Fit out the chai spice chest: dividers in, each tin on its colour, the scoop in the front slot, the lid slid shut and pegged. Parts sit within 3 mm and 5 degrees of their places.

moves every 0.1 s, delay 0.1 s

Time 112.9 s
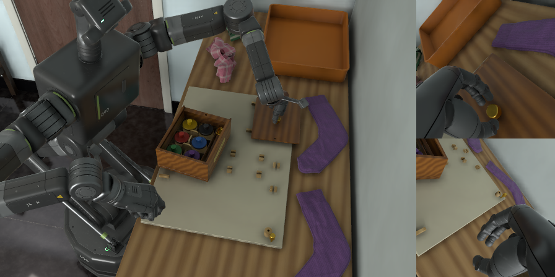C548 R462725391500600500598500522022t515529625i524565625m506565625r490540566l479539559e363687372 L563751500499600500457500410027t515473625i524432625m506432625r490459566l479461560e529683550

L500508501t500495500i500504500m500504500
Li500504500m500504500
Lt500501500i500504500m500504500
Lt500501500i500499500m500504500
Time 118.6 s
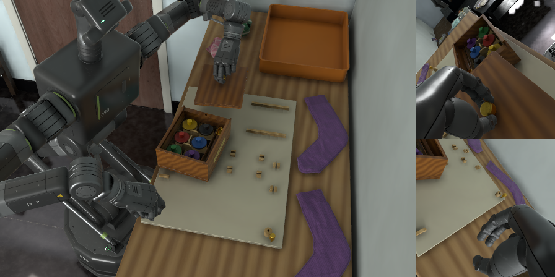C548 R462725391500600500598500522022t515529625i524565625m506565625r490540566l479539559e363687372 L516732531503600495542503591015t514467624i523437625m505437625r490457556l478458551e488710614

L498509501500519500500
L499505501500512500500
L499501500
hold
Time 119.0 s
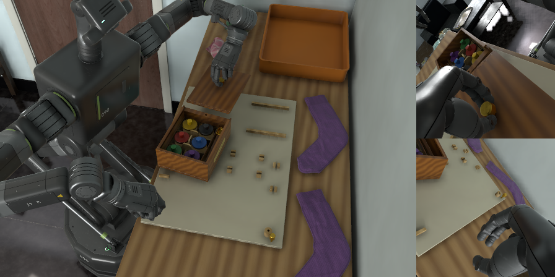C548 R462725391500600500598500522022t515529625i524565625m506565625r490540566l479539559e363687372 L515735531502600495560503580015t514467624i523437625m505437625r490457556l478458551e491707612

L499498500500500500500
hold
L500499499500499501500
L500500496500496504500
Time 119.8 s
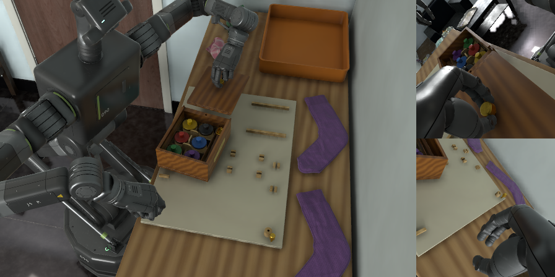C548 R462725391500600500598500522022t515529625i524565625m506565625r490540566l479539559e363687372 L515736530498600495556505583015t514467624i523437625m505437625r490457556l478458551e492706612

hold
L499498499
L497498495
L496499491t504483495i499511496
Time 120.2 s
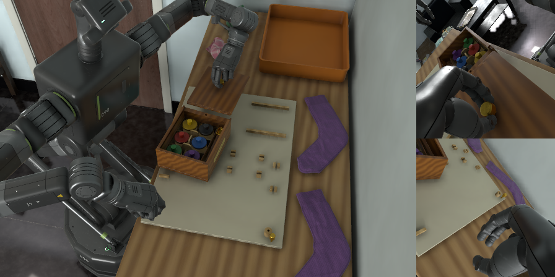C548 R462725391500600500598500522022t515529625i524565625m506565625r490540566l479539559e363687372 L515736530497600495556505582015t514467624i523437625m505437625r490457556l478458551e492706612

L496502491
L497504494
hold
L499500499
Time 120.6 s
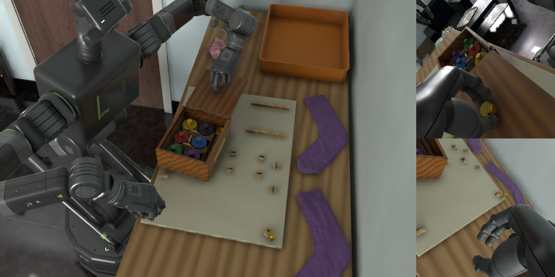C548 R462725391500600500598500522022t515529625i524565625m506565625r490540566l479539559e363687372 L514737527497600496556505582015t515468624i524438625m505438625r490457556l478458551e494705611

hold
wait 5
L499499499
hold
hold
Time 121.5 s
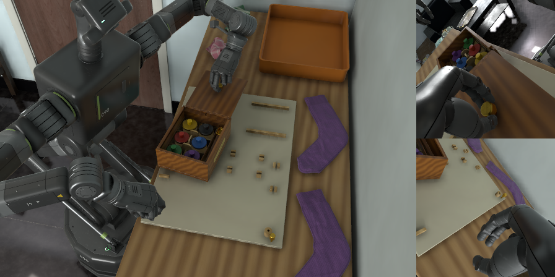C548 R462725391500600500598500522022t515529625i524565625m506565625r490540566l479539559e363687372 L514738526498600495556505582015t515468624i524438625m505438625r490457556l478458551e494705611

hold
L499499498501501499500
L498499496501502498500
L497499493
L496499491
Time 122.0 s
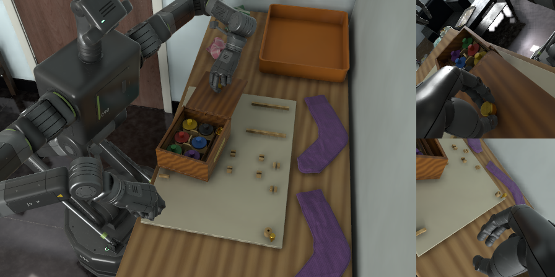C548 R462725391500600500598500522022t515529625i524565625m506565625r490540566l479539559e363687372 L514738525499600496557504582015t515468624i524438625m505438625r490457556l478458551e495704611

L495499489499500500500t501482494m501507497
L495499490
L496499494
hold
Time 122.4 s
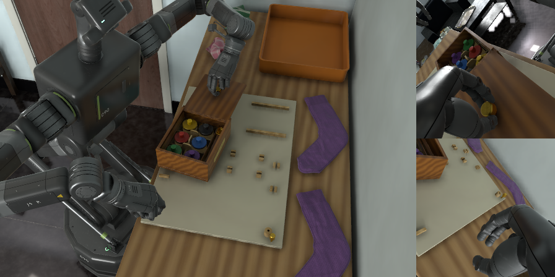C548 R462725391500600500598500522022t515529625i524565625m506565625r490540566l479539559e363687372 L512738521499600496558504581015t515468624i524438625m506438625r490457556l478458551e497702609

hold
hold
L496498489
L491498477
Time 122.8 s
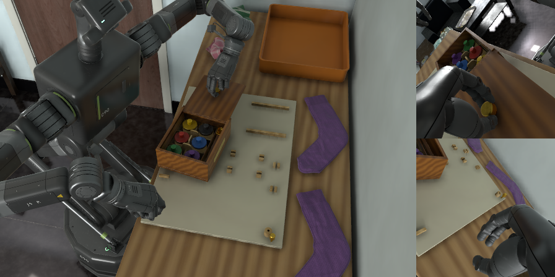C548 R462725391500600500598500522022t515529625i524565625m506565625r490540566l479539559e363687372 L512738521499600496558504582015t515468624i524438625m507438625r490457556l478458551e497702609

L486498466e521478482
L484498460e524472476
L482498456e528469469
L481499453e529467463
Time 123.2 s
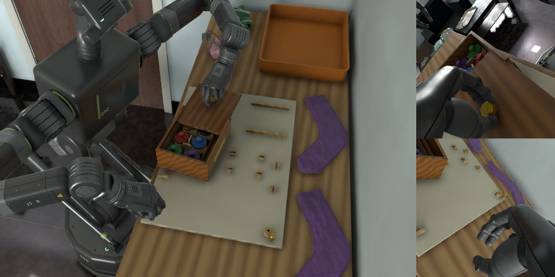C548 R462725391500600500598500522022t515529625i524565625m506565625r490540566l479539559e363686372 L506738506499600496558504582015t515468624i524438625m507438625r490457556l478458551e505694603

L481499452e528469458
L481499453e525469456
L483499459
L487499469
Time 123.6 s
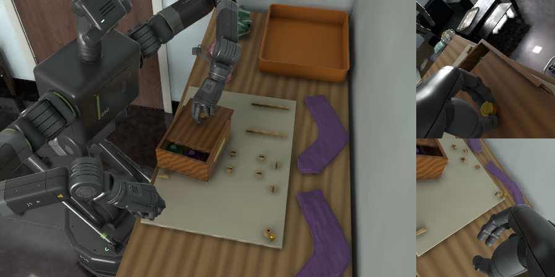C548 R462725391500600500598500522022t515529625i524565625m506565625r490540566l479539559e363687372 L498738485499600496558503582015t515468624i524438625m507438625r490457556l478458551e518678581

L491499479
L495499488
hold
L499498500
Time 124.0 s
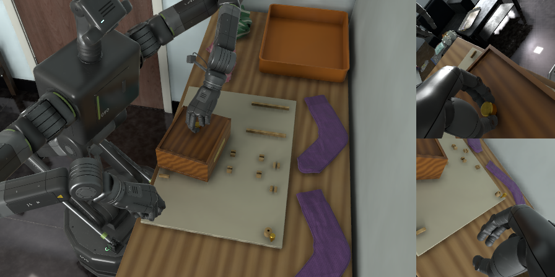C548 R462725391500600500598500522022t515529625i524565625m506565625r490540566l479539559e363687372 L495738479499600496558504582015t515468624i524438625m507438625r490457556l478458551e520675575

hold
hold
R511502501500501500500t500497500i500503500m500503500 L499499500t501491497i499505498m500504498
R524506501500502500500 Lt500499500i500501500m500501500
R538510501500503500500i500502500 Lt500501500i500499500m500499500
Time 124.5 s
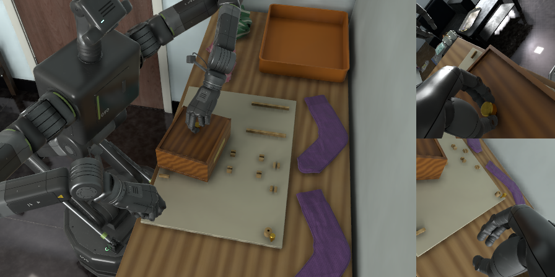C548 R464725391500600500598500521023t515528625i524566625m506566625r490540566l479539559e364686372 L495738479499600496558504582016t515468625i524438625m507438625r490457556l478458551e520675574

R546511500500504500500 L500499500t500501500i500498500m500498500
R551512501500505500500e551481498 Lt500501500i500497500m500497500
R551513501500505500500e551483501 Lt500502500i500497500m500497500
R551513501499505499500e552487504 Lt500507499i500493500m500494500r500501504l501502502
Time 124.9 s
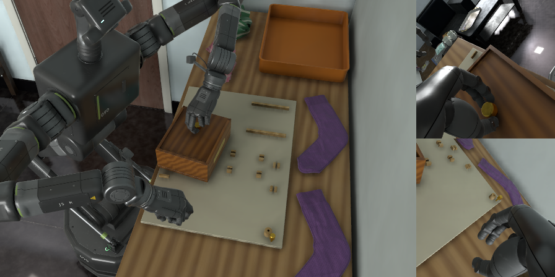C548 R482730391499600500599500516027t515526625i524568625m506568625r490540566l479539559e382679370 L495738479499600496558504582020t515471625i525436625m507436625r490457556l478458551e520675574

R550512500499505499500e551492506 L499497501i499495500l501502503
R551512500500505499500e553498508 L499487501500499500500t500504499r500502507l501502506
R552512500500505499500e552499511 L501475501500496500500t500501500l500501505
R552513500500505499500 L510473503501489500500r500500503l500501503
